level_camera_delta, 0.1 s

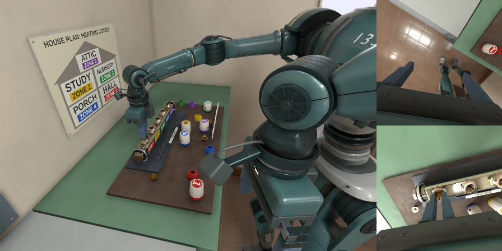R -159 406 572, 0 100 0, 22 0 98, 12. L 108 284 175, 0 100 0, -7 0 100, 110. Base. Camera 520, 0 54 84, 100 0 0

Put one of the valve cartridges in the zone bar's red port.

R500516500500500499488 L498501500500500500500 B500500500
